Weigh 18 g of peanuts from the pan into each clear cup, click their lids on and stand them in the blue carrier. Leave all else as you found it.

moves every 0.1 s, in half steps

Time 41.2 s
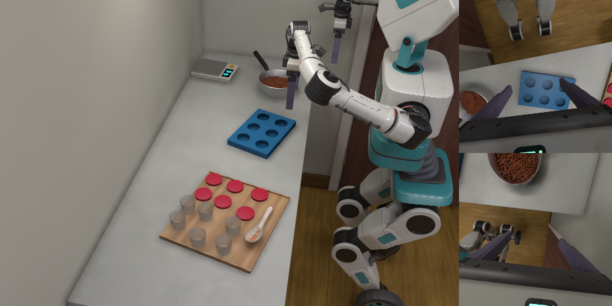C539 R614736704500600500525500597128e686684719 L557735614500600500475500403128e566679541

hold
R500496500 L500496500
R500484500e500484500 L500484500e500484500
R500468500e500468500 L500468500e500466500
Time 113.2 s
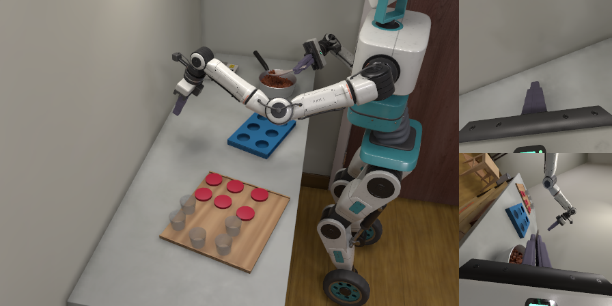C539 R570743678437511423460411520003e666760683 L451740598462591518543500590000e538707553

R514530492519500538500
R507524496515500531500
R504516499510498520500
R502510499505498511500
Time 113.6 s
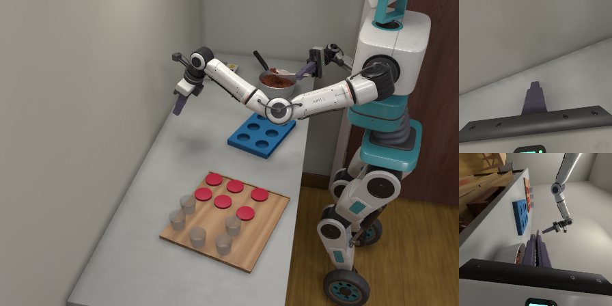C539 R572748677435505424482402509003e669760677 L451740598462591518543500590000e538707553

R500504500504500505500
hold
R500500500
hold
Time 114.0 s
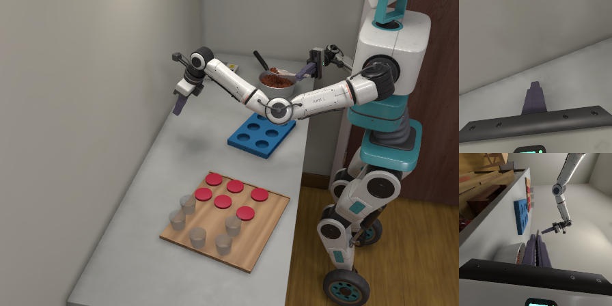C539 R572749677435504424484402508003e669760677 L451740598462591518543500590000e538707553

hold
hold
hold
hold
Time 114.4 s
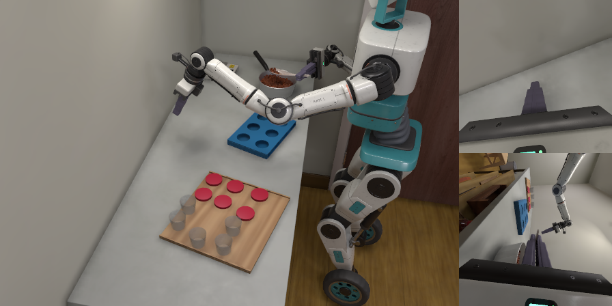C539 R572749677435504424484402508003e669760677 L451740598462591518543500590000e538707553

R492496500500502500500
R480488504498504499500
R460478507497510497500
R443470511496514495500e463504496
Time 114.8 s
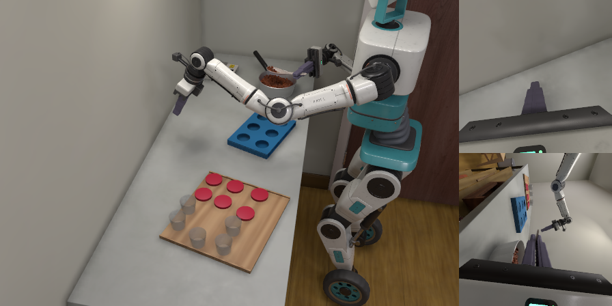C539 R567746678432504427483402510003e666761677 L451740598462591518543500590000e538707553

R427460513494518495500e451504498
R415456516494520493500e446502501
R408458521493522492500e442498502
R402466522491524492500e439496499
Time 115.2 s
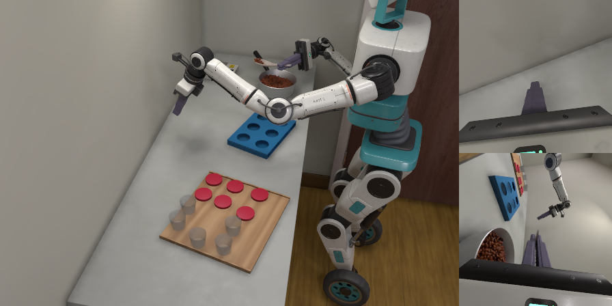C539 R549737681423505437480404517003e654761678 L451740598462591518543500590000e538707553

R398478523492526494500e438494495
R399490525493526492500e440492493
R399500525493524492500e439490491
R400508527493524492500e438486489
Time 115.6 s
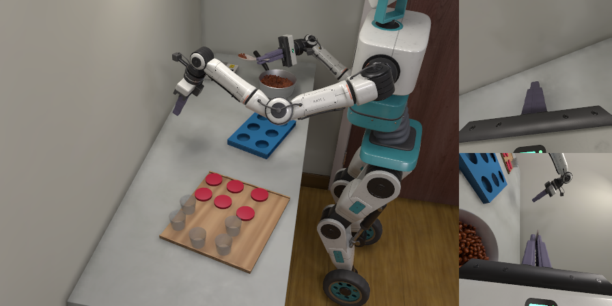C539 R527734686413507451478406526003e640759677 L451740598462591518543500590000e538707553

R398510528493524492500
R398512530491524492500
R399512532491524490500
R406510529488522489500
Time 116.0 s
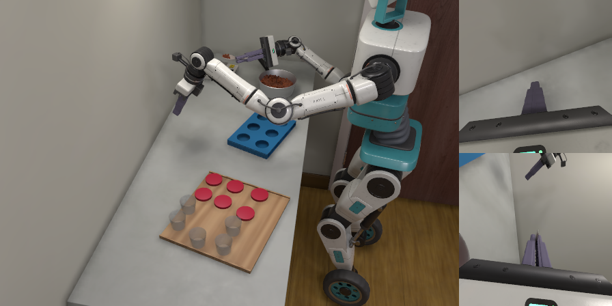C539 R504736693407509466478409536003e626754676 L451740598462591518543500590000e538707553

R431502528481516485500
R456494527471510479500
R473488529464506477500e454470513
R482484530460502476500e456468519
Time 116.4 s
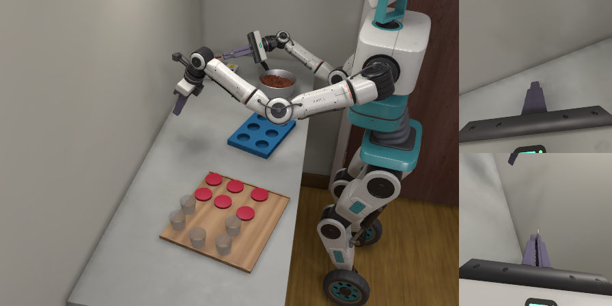C539 R493735699406516471469423555003e615748678 L451740598462591518543500590000e538707553

R485480527460500478500
R485478527465500479500
R486478529468500482500
R486476529470500484500
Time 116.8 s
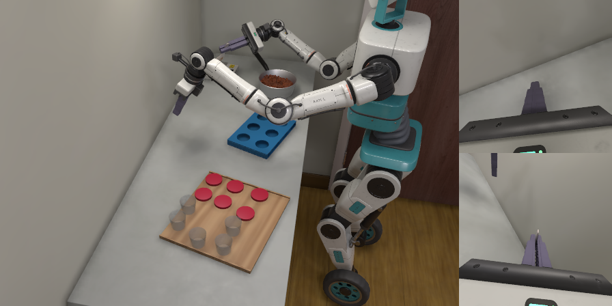C539 R490730705409522465459447574003e607740685 L451740598462591518543500590000e538707553

R486478529470500484500
R484480530472502483500
R484482530472502483500
R484482530472500483500
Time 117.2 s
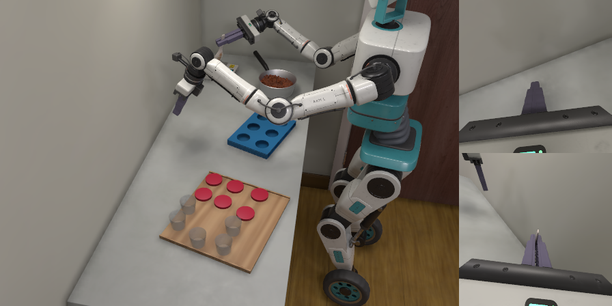C539 R486726712412525460454470584003e601731692 L451740598462591518543500590000e538707553

R484484530473500485500
R484488532473500485500
R485490527478500488500
R488492522482502489500
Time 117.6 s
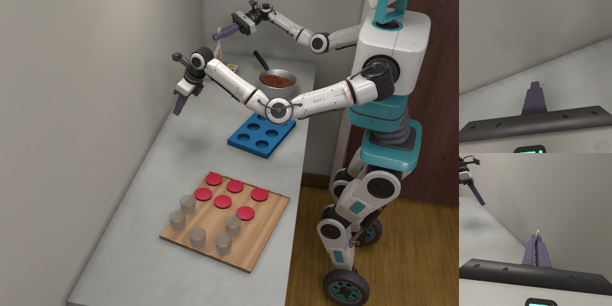C539 R482723718415526454451493587003e596719701 L451740598462591518543500590000e538707553

R492496517487502491500
R495498510493500496500
hold
hold
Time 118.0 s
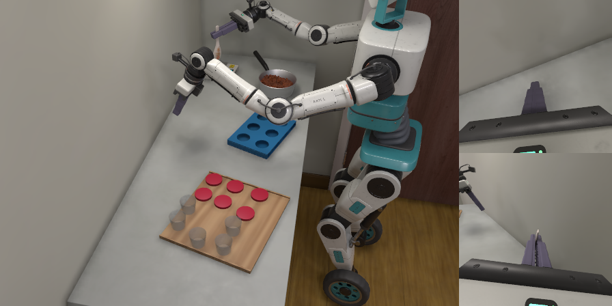C539 R481722720416526453451501587003e596713704 L451740598462591518543500590000e538707553

hold
hold
hold
R503490495502500501500
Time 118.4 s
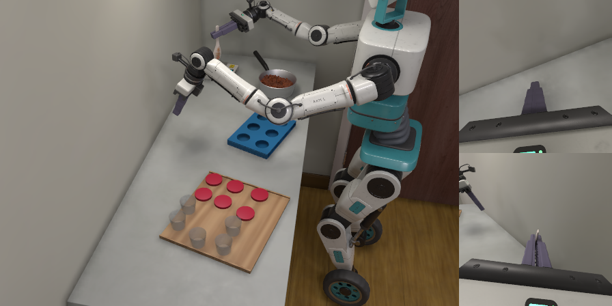C539 R481722720416526453451500587003e596713704 L451740598462591518543500590000e538707553

R507480488507500504500
R518468476515498508500
R537464464518496511500e509552460
R567474451516492512500e522568454
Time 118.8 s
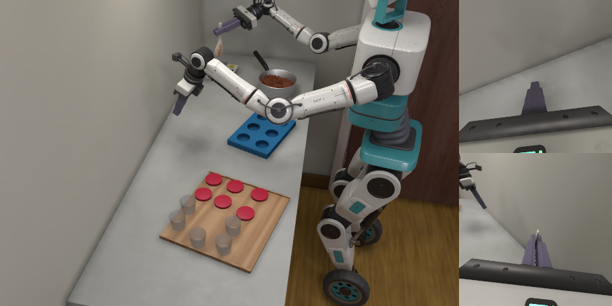C539 R484717717415526455451491587003e597721698 L451740598462591518543500590000e538707553

R594492443512486511500e536576458
R608502441507482508500e544572464
R610506443506482507500e545564470
R610508443508480506500e546556472
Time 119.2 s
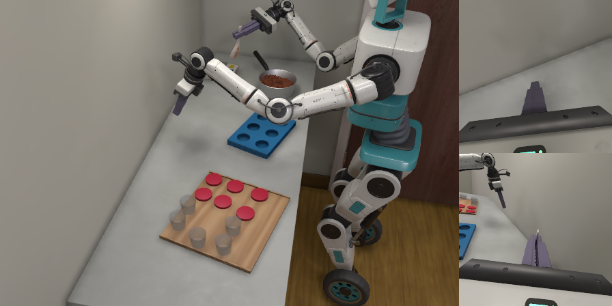C539 R508715703417524449444479580003e606738689 L451740598462591518543500590000e538707553

R610508443509480508500e550552477
R610508447507482508500e573554501
R611508447506482507500e592552523
R611508447508480506500e597544526
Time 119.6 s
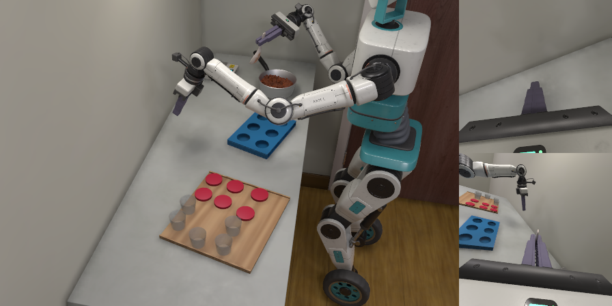C539 R532717691423523441437471572003e622750688 L451740598462591518543500590000e538707553

R611508447508480506500e598536521
R611508447506480507500e598530513
R606512448506480507500e601522516
R579520458503474503500e575510522
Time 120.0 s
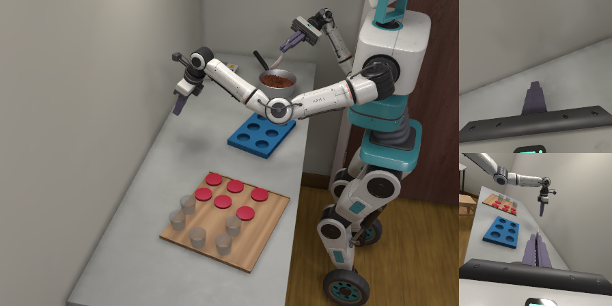C539 R556719680430524433429464561003e644757691 L451740598462591518543500590000e538707553

R548530471499468498500e543496533
R507542488495468491500e509486545
R476552503492474488500
R475558507496484493500
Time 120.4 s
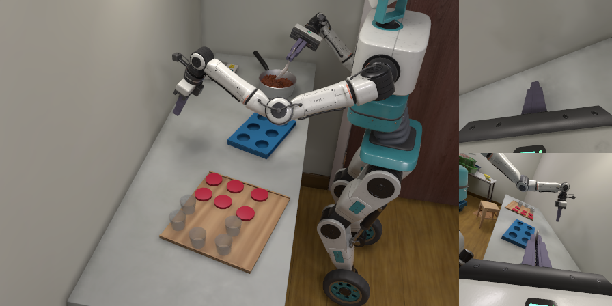C539 R560726676446524419417468546003e646754699 L451740598462591518543500590000e538707553

R488560503
R497554503
R497542503503502503500
R494532502508500514500
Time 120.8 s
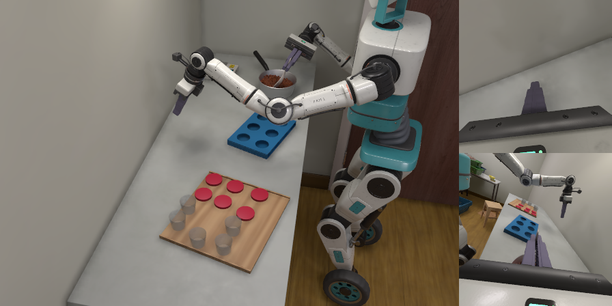C539 R558739677450524417415468542003e649755697 L451740598462591518543500590000e538707553

R492524502513500523500
R491518505512500521500
R489510505511496516500e489500497
R485488504510488497500e464480533
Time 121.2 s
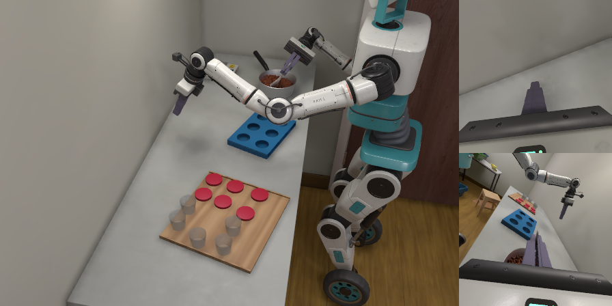C539 R556743678447524418420452537003e649756695 L451740598462591518543500590000e538707553

R485464504508480479500e451454581
R499452504514476477500e456438600
R519456501518476491500e480440589
R534478496515488516500e536476546
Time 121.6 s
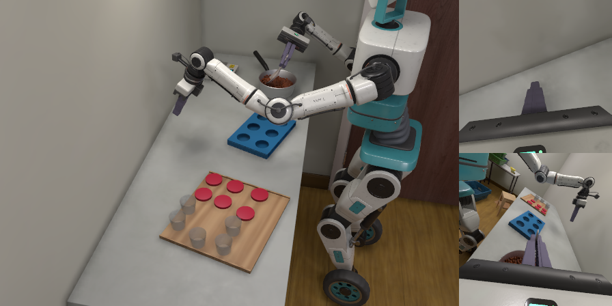C539 R555734678465538414410460518003e641745714 L451740598462591518543500590000e538707553

R542502494510502541500
R544516493507510554500
R541524492506510557500
R533528492506510555500
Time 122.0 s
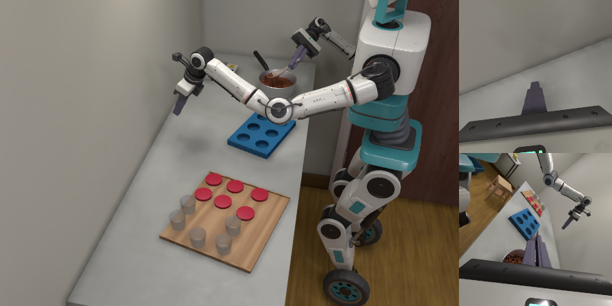C539 R564736677451531418428433518003e661752706 L451740598462591518543500590000e538707553

R526528495506508550500
R520524496506506542500e541524428
R512520497505506532500
R505514496504504520500
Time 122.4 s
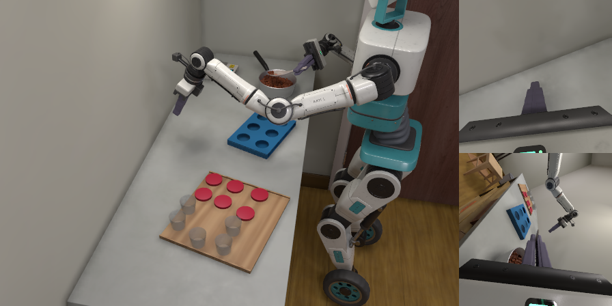C539 R569742676437513423459411518003e672757690 L451740598462591518543500590000e538707553

R504508499503502512500
R502504499502500506500
hold
hold
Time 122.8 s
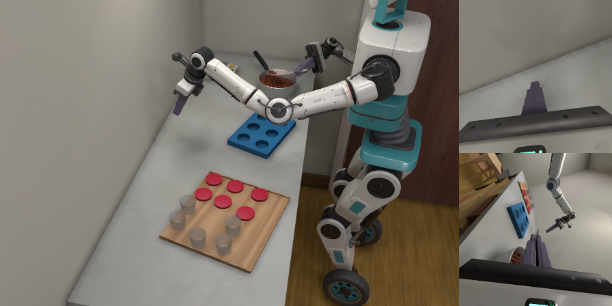C539 R570743676436510424464408518003e674757688 L451740598462591518543500590000e538707553

hold
hold
hold
R492498500500502500500
